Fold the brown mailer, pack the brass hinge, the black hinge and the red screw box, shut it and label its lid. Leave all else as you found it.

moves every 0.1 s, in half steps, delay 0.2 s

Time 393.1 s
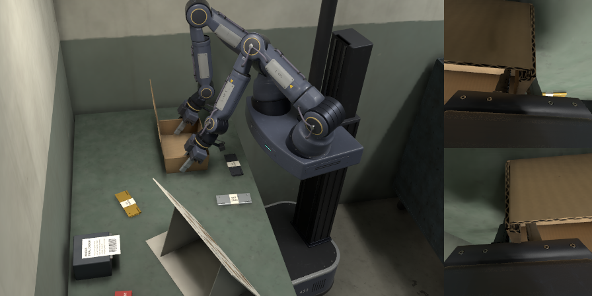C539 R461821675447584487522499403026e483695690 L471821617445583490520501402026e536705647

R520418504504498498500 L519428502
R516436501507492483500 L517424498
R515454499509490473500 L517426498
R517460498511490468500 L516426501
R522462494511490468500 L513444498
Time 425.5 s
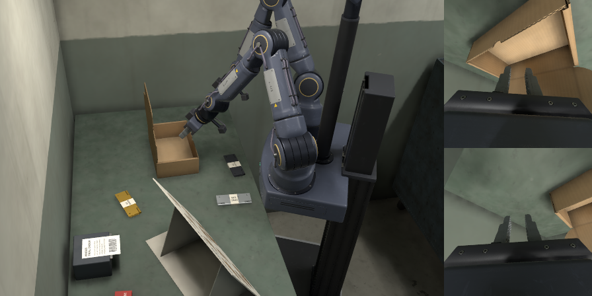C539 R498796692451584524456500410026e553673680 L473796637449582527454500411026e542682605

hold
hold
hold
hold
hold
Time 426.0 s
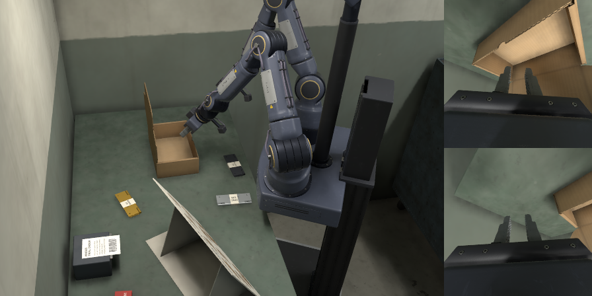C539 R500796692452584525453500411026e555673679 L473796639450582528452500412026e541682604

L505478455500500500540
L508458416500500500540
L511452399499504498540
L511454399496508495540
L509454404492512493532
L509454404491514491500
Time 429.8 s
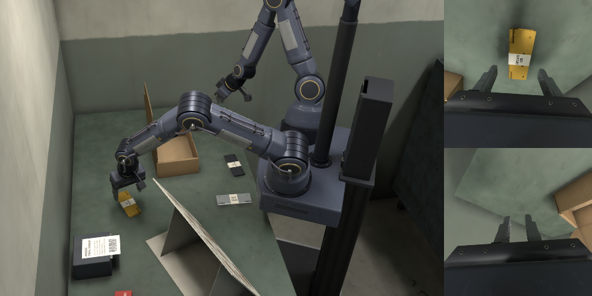C539 R500796692452584525454500411026e555673679 L427818570489598518415501447076e485705541

L503520501
hold
hold
L502498499
hold
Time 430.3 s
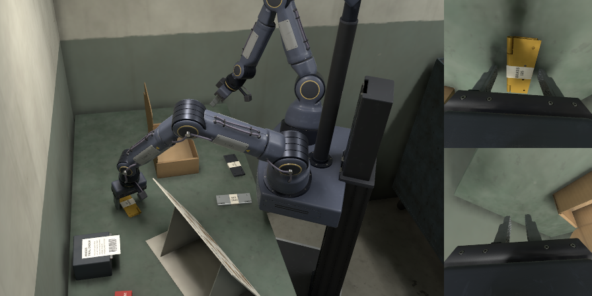C539 R500796692452584525454500411026e555673679 L427825571489598518415500447076e483709542

L502498499498500501492
hold
L500498500500500500500
hold
hold
L503498501500500500492
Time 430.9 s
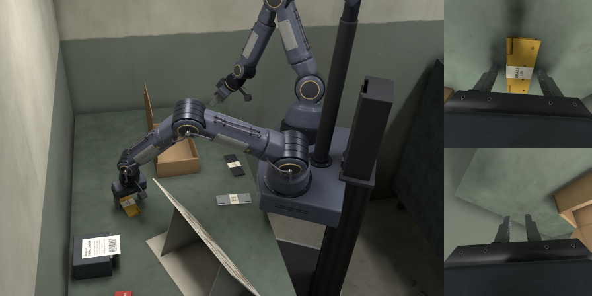C539 R500796692452584525454500411026e555673679 L427825570489598517415500447068e483709542

hold
L502498499500500500492
hold
L502500499500500500492
hold
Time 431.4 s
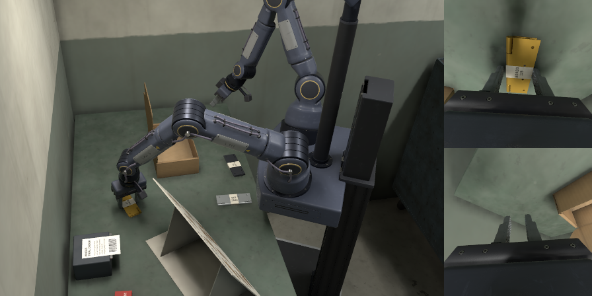C539 R500796692452584525454500411026e555673679 L427825570489598517415500447052e483709542

L503500501500500500492
L503496501
L502484499
L502466499
L503430501
L505402502
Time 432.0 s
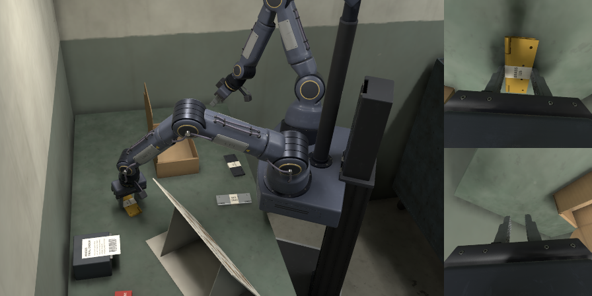C539 R500796692452584525454500411026e555673679 L427824570489598517415500447049e484708542

L516390501500498500500
L534400501500496500500
L559420503500486500500
L585446506500474500500
L601470507500468500500
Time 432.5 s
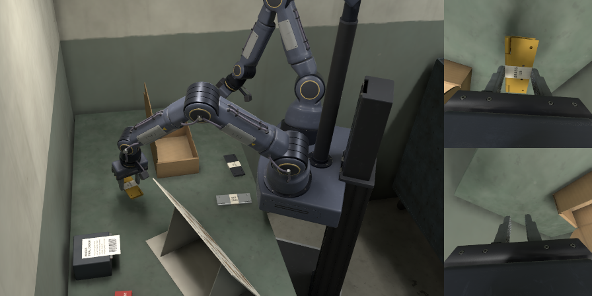C539 R500796692452584525454500411026e555673679 L432798571488598517417500444049e497688540

L607486506500468500500
L607496506502470499500
L605498510502470499500
L604500523499470498500
L591500541499470498500
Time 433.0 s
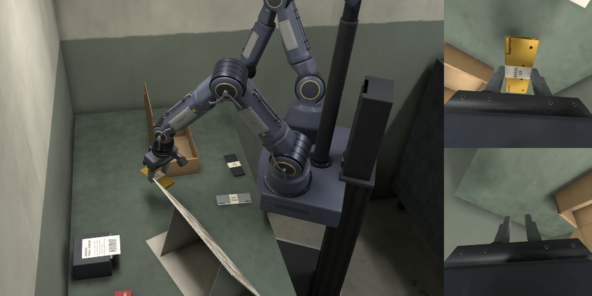C539 R500796692452584525454500411026e555673679 L460793573484598513437500423049e515672544

L560500569500468500500
L526502592500468500500
L498502601500470500500
L481502604502470499500
L477502604502470499500e508530600
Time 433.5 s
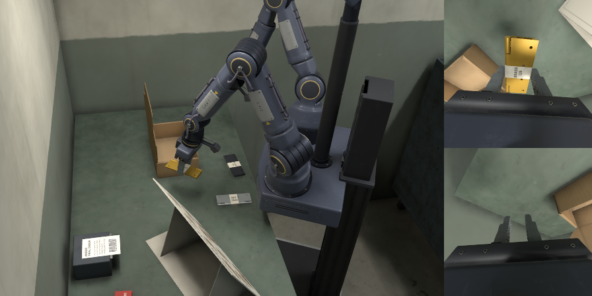C539 R500796692452584525454500411026e555673679 L476794590481598507462499407049e522670567

L475502601500470500500e511534597
L474502603501470502500
L473502602501470502500
L474502599503470501500
L475500601503470501500
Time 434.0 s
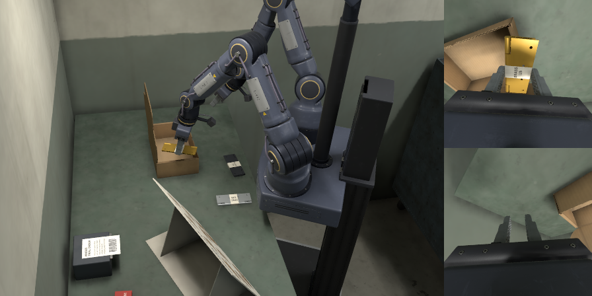C539 R500796692452584525454500411026e555673679 L469795618480598501490499400049e525680593

L473502602501470502500
L474502599501472502500
L473502602502478499500
L475500596502486499500
L484500559501494502500
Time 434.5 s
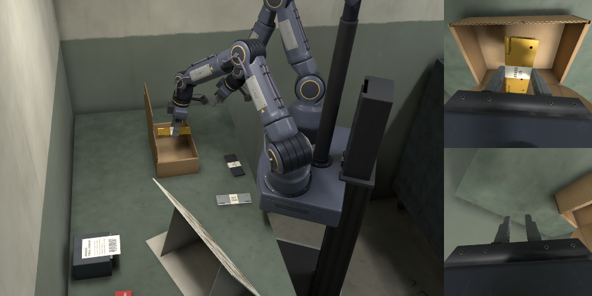C539 R500796692452584525454500411026e555673679 L461796646480598496519499402049e525697611

hold
hold
hold
hold
hold
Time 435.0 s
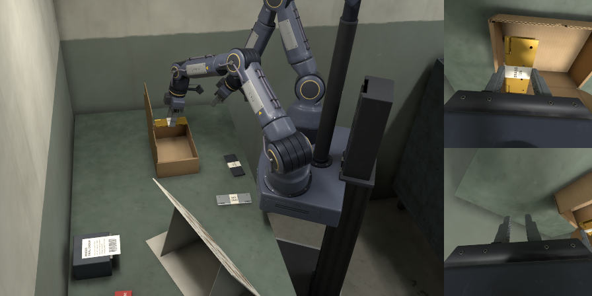C539 R500796692452584525454500411026e555673679 L459797657480598495523500403049e523703614

hold
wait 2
L495522494500498500500
L488550493
L490564494
L496560497
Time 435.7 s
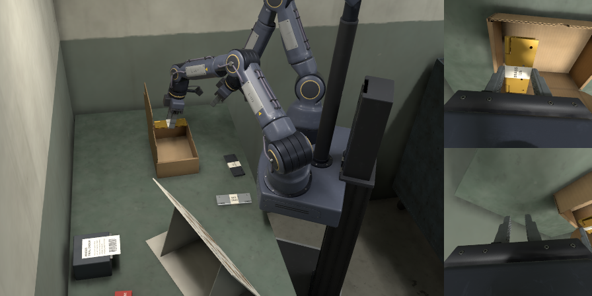C539 R500796692452584525454500411026e555673679 L457803656480598494524499403049e521707615

L501558497
L501558497503498501500
L501552497
L501542497
L501528497
